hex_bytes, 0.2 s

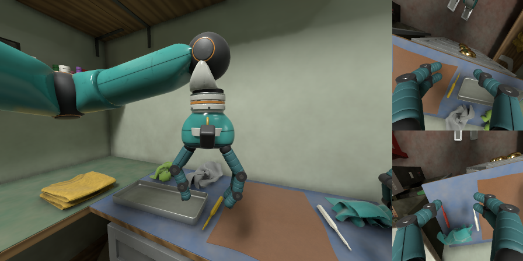R 323 137 154, 0 100 0, -82 0 57, 60, tips 0 -39 146, 12 38 147, -12 38 147. L 20 140 241, 0 100 1, -99 0 13, 60, tips 0 39 146, 12 -38 147, -12 -38 147. Base. Head 34 6. Camera 1108, 0 10 100, 100 0 0

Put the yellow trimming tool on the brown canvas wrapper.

7E27A482B8008008008538008008008008008008008008007FF7A47FE8008049AB85F800800800800800800800800800800800800800800
